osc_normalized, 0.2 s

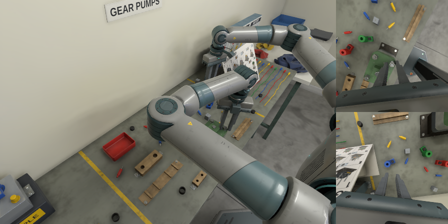R 663 -323 171, 0 0 -100, 29 96 0, 27. L 430 -87 155, 0 0 -100, -84 -54 0, 27. Base. Camera 271 525 777, 45 -56 -69, -76 -65 4

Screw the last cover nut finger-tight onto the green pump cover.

[0.000, 0.000, 0.000, 0.000, 0.000, 0.000, 0.58, 0.001, -0.002, 0.001, 0.003, 0.000, 0.659, 0.58, 0.000, 0.000, 0.000]
